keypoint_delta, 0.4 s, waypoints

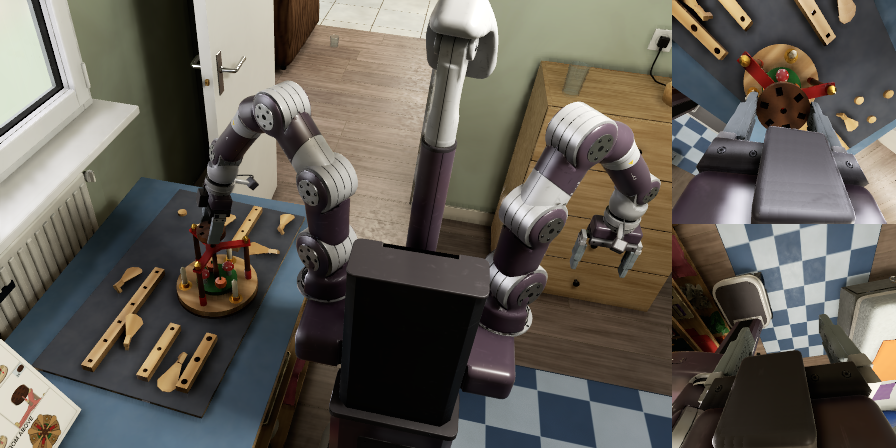R 633 862 908, 0 100 0, 98 0 -21, 94. L -267 943 1073, -23 97 -9, -37 0 93, 70. Base. Camera 1166, 3 65 76, 100 -5 0

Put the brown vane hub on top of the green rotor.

R500500500501500500501501500 L502511500500498491492499510 B501500500
